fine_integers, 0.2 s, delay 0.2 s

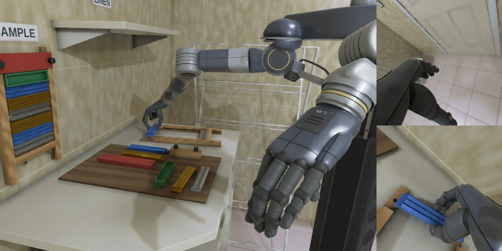R 285 -735 39, 1 1 -100, 78 -63 0, 27, tips 15 25 124, 24 66 126, 6 67 125, -10 42 56, -22 42 51. L 522 217 221, 0 0 -100, -100 0 0, 96, tips 15 12 123, 21 -106 124, 4 -106 125, -13 -107 122, -28 -104 102. Base. Camera 817 430 426, -51 -81 -28, -85 52 4
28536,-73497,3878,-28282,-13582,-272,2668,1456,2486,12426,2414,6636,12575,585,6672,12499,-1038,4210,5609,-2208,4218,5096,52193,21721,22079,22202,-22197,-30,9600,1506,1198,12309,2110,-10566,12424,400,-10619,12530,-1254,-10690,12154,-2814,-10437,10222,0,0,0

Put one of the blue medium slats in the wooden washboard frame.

28142,-73150,2437,-28338,-13499,-463,1164,1633,4206,11997,2288,5698,12337,552,5834,12202,-1059,4231,5597,-2169,4218,5080,52182,21696,22104,22205,-22198,-13,9600,1506,1198,12309,2110,-10565,12424,400,-10619,12530,-1254,-10690,12154,-2814,-10437,10222,-17,3,0
